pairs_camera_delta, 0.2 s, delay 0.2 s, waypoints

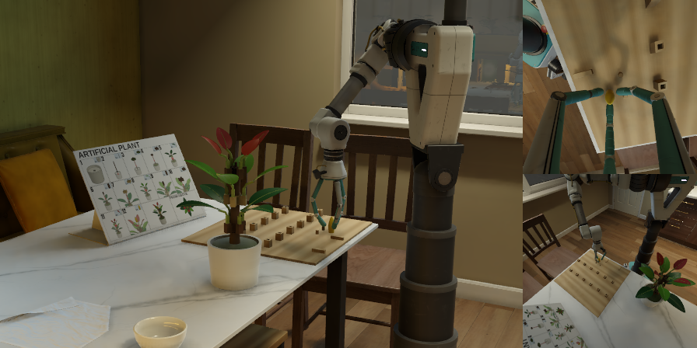R 216 153 2337, -1 98 22, -32 -21 93, 29, tips 0 -21 200, 18 11 200, -18 10 200. Base. Camera 698, 1 -98 -22

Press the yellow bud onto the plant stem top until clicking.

position x=+0 y=-1 z=+0 grip=-7 thumb thumb_x=+0 thumb_y=+5 thumb_z=+0 index index_x=-4 index_y=-3 index_z=+0 middle middle_x=+4 middle_y=-1 middle_z=+0 | base forward=+0 left=+1 turn_left=+0.0
